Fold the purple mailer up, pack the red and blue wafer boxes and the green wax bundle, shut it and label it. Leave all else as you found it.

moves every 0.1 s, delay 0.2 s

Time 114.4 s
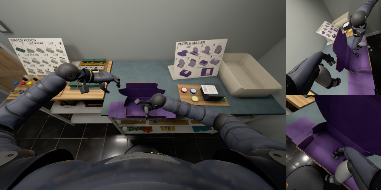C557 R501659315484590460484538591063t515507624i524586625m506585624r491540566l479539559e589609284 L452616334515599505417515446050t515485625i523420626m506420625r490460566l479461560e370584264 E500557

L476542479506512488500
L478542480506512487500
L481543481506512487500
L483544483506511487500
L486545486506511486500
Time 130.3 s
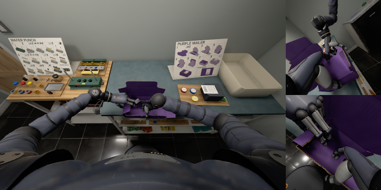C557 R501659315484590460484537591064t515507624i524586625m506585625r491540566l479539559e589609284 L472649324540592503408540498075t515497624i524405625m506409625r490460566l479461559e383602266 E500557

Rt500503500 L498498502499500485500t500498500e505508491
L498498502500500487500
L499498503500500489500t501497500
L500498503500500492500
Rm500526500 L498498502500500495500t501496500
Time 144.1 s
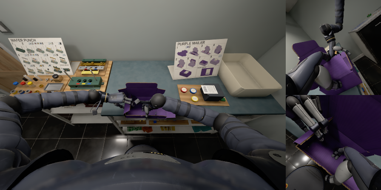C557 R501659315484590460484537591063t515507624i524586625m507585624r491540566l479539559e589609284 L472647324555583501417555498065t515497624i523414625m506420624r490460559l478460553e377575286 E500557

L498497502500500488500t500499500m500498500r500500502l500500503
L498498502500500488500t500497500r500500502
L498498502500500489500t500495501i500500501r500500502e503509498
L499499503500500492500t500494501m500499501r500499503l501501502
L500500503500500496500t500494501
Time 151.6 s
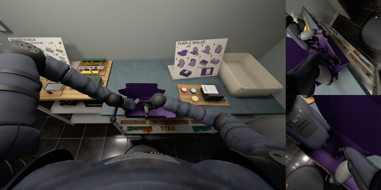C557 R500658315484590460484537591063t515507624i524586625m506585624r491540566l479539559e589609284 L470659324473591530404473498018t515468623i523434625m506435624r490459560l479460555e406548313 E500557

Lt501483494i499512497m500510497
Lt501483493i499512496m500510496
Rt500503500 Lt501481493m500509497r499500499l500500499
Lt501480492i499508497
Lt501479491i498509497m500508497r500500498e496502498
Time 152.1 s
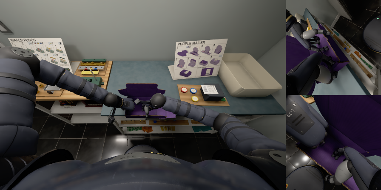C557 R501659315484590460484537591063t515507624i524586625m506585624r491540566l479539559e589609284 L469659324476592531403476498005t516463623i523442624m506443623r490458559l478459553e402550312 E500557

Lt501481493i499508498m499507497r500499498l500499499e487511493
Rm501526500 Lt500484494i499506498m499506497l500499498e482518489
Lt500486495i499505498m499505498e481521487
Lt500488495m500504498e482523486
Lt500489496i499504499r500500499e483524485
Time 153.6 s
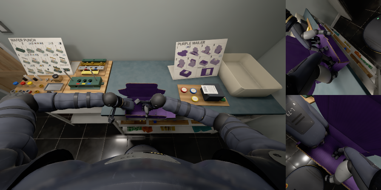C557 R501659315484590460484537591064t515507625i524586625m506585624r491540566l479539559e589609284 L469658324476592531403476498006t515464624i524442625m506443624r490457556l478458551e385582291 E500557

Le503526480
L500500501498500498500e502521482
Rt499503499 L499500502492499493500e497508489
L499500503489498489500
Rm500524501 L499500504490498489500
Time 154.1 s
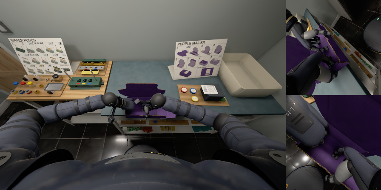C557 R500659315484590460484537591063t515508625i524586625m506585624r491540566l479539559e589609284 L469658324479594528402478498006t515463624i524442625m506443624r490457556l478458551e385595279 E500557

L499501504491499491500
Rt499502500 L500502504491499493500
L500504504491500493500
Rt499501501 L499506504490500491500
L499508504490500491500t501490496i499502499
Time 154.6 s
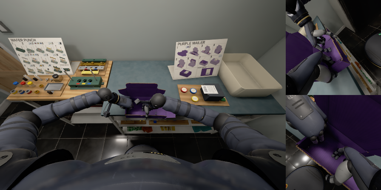C557 R501659315484590460484537591062t515509624i524586625m506585624r491540566l479539559e589609284 L469658325494599512400494498005t514463624i524443624m506443624r490457556l478458551e383593279 E500557

L499511503494500494500
Rt500501500 L498514503t502488496m500503499
L498516503t503487496i500502500m500502500
L498517502
L499519502r500500501
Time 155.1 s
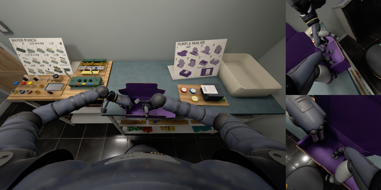C557 R500659316484591461484537592063t515508625i524586625m506586625r491540566l479539559e588609285 L469659326506600502400506499006t514466624i523445624m506445623r490456555l478458551e383594279 E500557

L499519502
L496519502
L495518502
Rm499522501 L497518502
Rt500499500 L498518502
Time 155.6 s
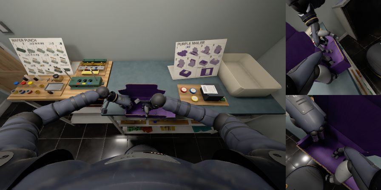C557 R500659316484591461484537592063t515508624i524586625m507587625r491540566l479539559e588609285 L469659326506600504400506499006t514467624i523446624m506445623r490456555l478458551e383594279 E500557

L496518502
L494518502
hold
L494518502
Rm499521501
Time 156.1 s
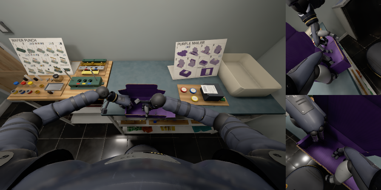C557 R500659316484591461484537592064t515508624i524586625m506587625r491540566l479539559e588609285 L469659326506600504400506499006t515466624i523446624m506445623r490456555l478458551e383594279 E500557

hold
L495518502t501491498
L498518502t500499500m500501500r500500501
Lt500501500i500499500m500499500r500500501
L496517502t500502499i500497500m500497500r500500501
Rm499521501 L494517502i500496500m500496500
L495517502r500500501
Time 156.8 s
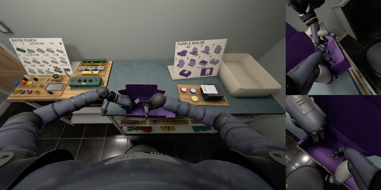C557 R500659316484591461484537592064t515507624i524586625m506586625r491540566l479539559e588609285 L470660326506600504400506499009t514470625i523445624m506445623r490457553l478458551e384595279 E500557

Rm499520501 L496517501t500499500
hold
L495516501r499499504
Lt500497500
hold
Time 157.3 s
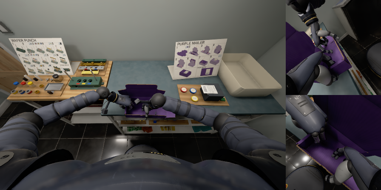C557 R500659316484590461484537592064t515507624i524586625m506586625r491540566l479539559e588609285 L470660326506600504400506499015t514472625i523442624m506442623r490457552l478458551e384595279 E500557

R501509501 L494514501t501504500i500491501m500491501r500500505l501501502
R501504501 L494509501t501514499i501482501m500482501r500501510l500501503
R501495500m498519501 L494506501t501525499i501475502m500479502r499501515l501502506
R502483499 L495507501496499501500t500527499i500472500m500473501r499501516l500501504
R506471497m499509500e507489507 Lt500521500i500476500m500475500r499499511l500500503
R514463496m501489500e515484507 Lt500512500m500483500r500498511l501500502
R519466495501498500500m502483500 Lr500498511l501500502
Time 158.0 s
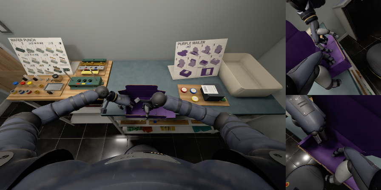C557 R501655314484590459484539591073t515507624i524586625m505604626r491540566l479539559e589608284 L469658325506600503400506498062t515494624i524416626m506418626r489459561l478460556e383594278 E500557

R516481492504492501500m501485499 L499511500m500498500r500498511
R512495489506486501500m500492499 Lr500499511
R511501488507484501500m500497499 Lr500499511l501501501
R511501488508484501500 L500509500
R512501488508484501500 L500503500497501503500
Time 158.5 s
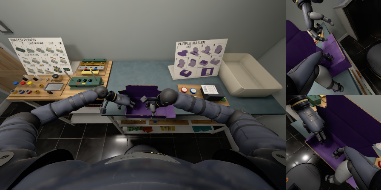C557 R509641309489592464471532590064t515507624i524586625m506587625r491540566l479539559e601601283 L469658325507600503400507497090t515506624i524401625m507401625r490460566l478460559e383594277 E500557

R513502489508483502500 L501499500497501504500
R514503489507483502500 L502500500498500505500r500498507
R515504487507484501500 L503502499500500506500r500501504
R515505486508484501500 L503503498501500506500r500500499
R516507487508484502500 L503503498501500506500
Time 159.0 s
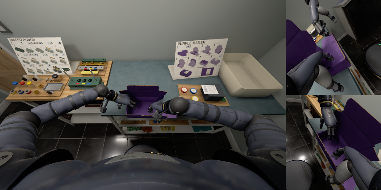C557 R515642302495597474446519582064t515507624i524586625m506586625r491540566l479539559e610596276 L469656324503600502400503497090t515506624i524401625m507401625r490459574l479461559e383593278 E500557

R517508489507484502500 L503503498501500506500r500499497
R518510490507484501500 L504502499501500506500r500500498
R519512491507483501500 L504502499501500506500r500500497
R520513492507483501500 L503501499502500506500r500500497
R521515494507484501500 L503501500502500505500r500500497
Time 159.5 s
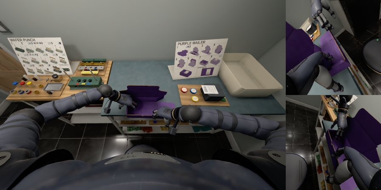C557 R525646296499599489421506562064t515507624i524586625m506586625r491540566l479539559e623585264 L471657324492600504400492497090t515506624i524401625m507401625r490459571l479461559e386593281 E500557

R521516495507483501500 L503500500502500505500
R521515497507483501500 L503500500502500505500r500500498
R522515500506483501500 L503500499502500505500
R523515503506483502500 L503501499502500505500
R520512504506486502500 L504502500502500504500r500501499e506499506
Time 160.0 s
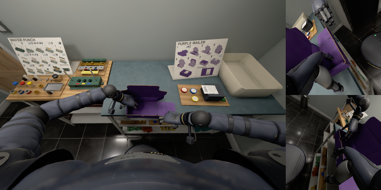C557 R536653294499600501407499537064t515507624i524586625m506586625r491540566l479539559e628577258 L472657324483598507401483497090t515506624i524401625m507401625r490459568l479461559e388594284 E500557

R511507503 L505506500
R503502500501497500500 L504510499
L502511499
L500510500498500500500
L499512501495500501500
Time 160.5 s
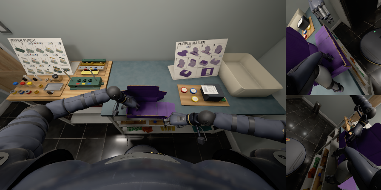C557 R543658295496600508402494518064t515507624i524586625m506586625r491540566l479539559e630571258 L474660324478597510403478496090t515506624i524401625m507401625r490460566l479461559e391595286 E500557

L499513503491500502500i500498500
L498512504487500503500i500496499
L497511504485500504500
R500501502 L497510504484500504500i500494499
L496509503486500504500m499497502
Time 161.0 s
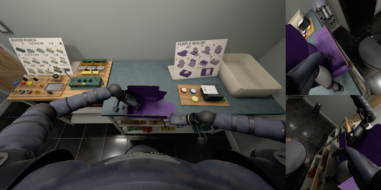C557 R543658295496600508402494518064t515507624i524586625m506586625r491540566l479539559e630572259 L475661325481598496402481499088t515506624i524403626m507402624r490460566l479461559e395595290 E500557

L495509501491500504500i500501500
Lm499495503
Lm499495503
Lm499495503
Lm498494503
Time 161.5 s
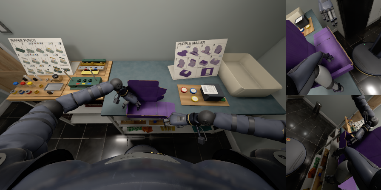C557 R543658295496600508402494518064t515507624i524586625m506586625r491540566l479539559e630572258 L475660326481597482402481502089t515506624i524401625m507403624r490460566l479461559e398596292 E500557

hold
R499500503 Lm498493502
hold
Lm498492501
hold
Lm498491501
R500501502t500502500i500498500m500498500
R499503504t500504500i500495500m500495500
R498506507499501500500t500504500 Lm497491501
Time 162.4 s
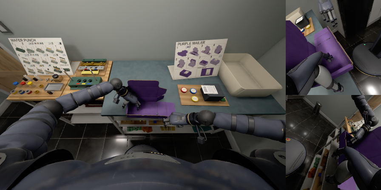C557 R543658296496600508402494518064t515507624i524586625m506586625r491540566l479539559e630572259 L475660326481597483402481502089t515506624i524401625m507402625r490460566l479461559e398595292 E500557

R497508509499502499500t500504500i500495500m500495500 Lm497490501
R498508510t500501500i500499500m500499500
R500505515499500500500t501511499i499494499m500495499r499500498l500500499
R503502521498500501500t500501500i500499500m500499500r499500500l500500501e496498514
R503500528496500501500t500511499i499494500m500494499r500500498l500500499 Lm498489501
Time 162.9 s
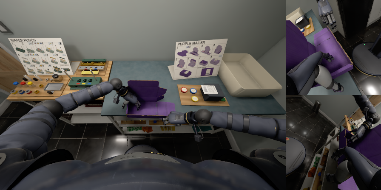C557 R542661299497600507402495520053t515512624i524580625m506581625r491540566l479539559e628575262 L475660326481597482402481502090t515506624i524401625m506402625r490460566l479461559e398595292 E500557

R501499532495499501500t499497500i500502500m500501500r500500501l500500501
R494499534494499501500m500502501
R485499533494499501500
R477499527494499501500 Lm498489501
R472499521494499501500m499502500 Lm497488501
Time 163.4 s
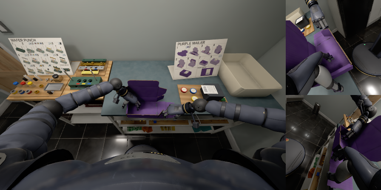C557 R541661314495600499402495519048t515516624i523579625m507578625r490540566l478539560e623577274 L475660326481597483402481502090t515506624i524401625m506402625r490460566l479461559e398595293 E500557

R468501512495499501500
R467501503495499501500e481508522
R469501493495499501500m500499500
R472501486495499500500 Lm497487500
R482501488497500500500i501500501
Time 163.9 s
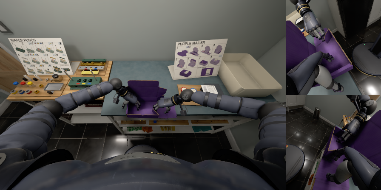C557 R527661320493599490402495517050t514514624i523579625m506581626r490540566l478539560e614582284 L475660326481597483402481502090t515506624i524401625m506402626r490460566l479461559e398595292 E500557

hold
R508501507501500500500
R519501515503500500500i500501500 Lm497487499
R526501516504501500500
R530501511504501499500
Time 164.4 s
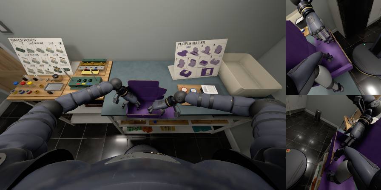C557 R521660317493599487402495517050t514514624i524579626m506580626r490540566l478539560e613583286 L475660326481597483402482502090t515506624i524401625m506401626r490460566l479461559e398595292 E500557

R531500503504501499500
R530501495504501499500
R527502499501506499500
R523501508498512500500
R514500510497510500500
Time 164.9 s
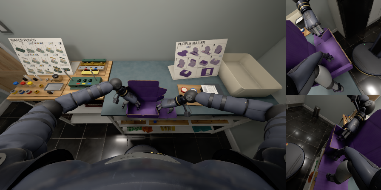C557 R535661319494600494402495518050t514514624i524580626m506580626r490540566l478539560e619579278 L475660326481597482402481502090t515506624i524401625m506400625r490460566l479461559e398595292 E500557

R505501505498504500500
hold
hold
Lm497488500
R501501502
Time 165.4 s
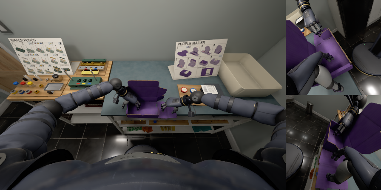C557 R542660321494600492405496530050t514514624i524580626m506580626r490540566l478539560e622577275 L475660326481597482402481502090t515506624i524401625m506400625r490460566l479461559e398595292 E500557

R504501504499503500500
R512501509497508500500e503494499
R519501514495512500500
R520500520495513500500
R517501527496510500500
R513502537498506500500
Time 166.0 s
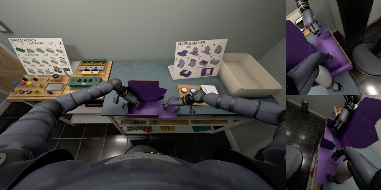C557 R546660324493599489408498540050t514514624i524580626m506580626r490540566l478539560e623576275 L475660326481597482402481502090t515506624i524401625m506400625r490460566l479461559e398595292 E500557

R509503543 Lm498488501
R506502546
R500502544
R490503537e478507525
R481504525e481505521
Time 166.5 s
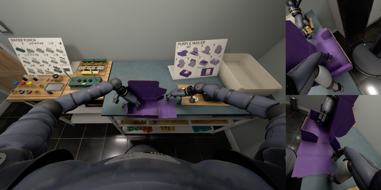C557 R552661342491599487413499549050t514514624i524580626m506580626r490540566l478539560e618579281 L475660326481597483402482502090t515506624i524401625m506401625r490460566l479461559e398595292 E500557

R476503507e489502512 Lm497487500
R479503490e500499500
R493501479e510495491
R505501473501501500500
R505500471503502499500i500499500
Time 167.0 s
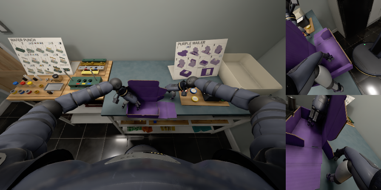C557 R543662350492599487413499549050t514514624i524580626m506580626r490540566l478539560e611581289 L475660326481597483402482502090t515506624i524401625m507401626r490460566l479461559e398595292 E500557

R501500472505503497500
R497500477508503495500
R495500482511501494500i500499499 Lm497487499
R494500485513498493500
R494500487515495492500
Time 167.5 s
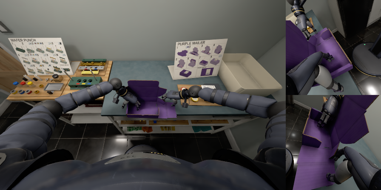C557 R543661335497600498415498552050t514514624i524579626m506580626r490540566l478539560e620576280 L475660326481597482402482502090t515506624i524401625m507401626r490460566l479461559e398595292 E500557

R491499489516493493500
R488500490515492493500
R484501493515490494500 Lm496487500
R481501495514489495500i500501501
R479501498514488496500
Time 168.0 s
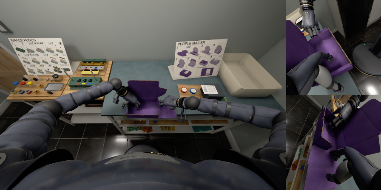C557 R540660329507597522410497544050t514514624i524578625m506580626r490540566l478539560e621581274 L475660326481597482402481502090t515506624i524401625m506400625r490460566l479461559e398595292 E500557

R477501502513488497500e491513504
R476503507512487498500m501501500e489510510 Lm497487500
R476504512511486498500
R477502519508488499500
R481502521505492500500
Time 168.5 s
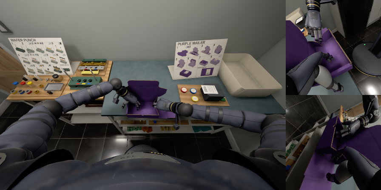C557 R528660329506588548403494522050t514514624i523580626m506579626r490540566l478539560e617588274 L475660326481597482402481502090t515506624i524401625m506400625r490460566l479461559e398595292 E500557

R490502514503496500500
R499501504501499500500
R508500494498503500500
R516500488496506500500
R520500488494508501500m499500499
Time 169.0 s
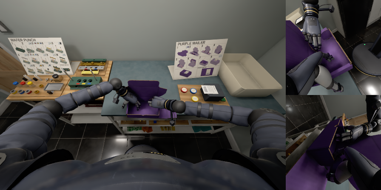C557 R520660335500583556401494509050t514514624i524580626m507579625r490540566l478539560e612590280 L475660326481597482402481502090t515506624i524401625m506400625r490460566l479461559e398595292 E500557

R521500491492511501500
R521501495489512501500
R522501499488511502500
R521500502488510503500m500500501
R518500504489509503500 Lm497488501
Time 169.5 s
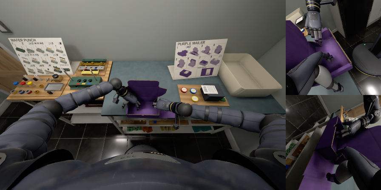C557 R530660329507589545404495526050t514514624i524579626m506579625r490540566l478539560e618588274 L475660326481597482402481502090t515506624i524401625m506400625r490460566l479461559e398595292 E500557

R511501504493506501500
hold
hold
hold
hold
